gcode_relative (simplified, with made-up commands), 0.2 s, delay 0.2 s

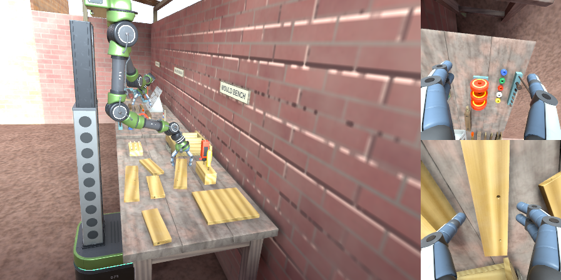R 422 -169 60, 0 -1 -100, -97 26 0, 90, tips 0 -54 145, 12 52 146, -12 52 146. L 275 733 258, 0 0 -100, -100 0 0, 126, tips 0 75 145, 12 -74 147, -12 -74 147. Base. Camera 13 -1671 745, 35 88 -31, 94 -34 8

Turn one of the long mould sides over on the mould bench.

T1 G91 G1 X0.1 Y-0.5 Z-15.6 A0.0 B0.0 C0.0 S90.1
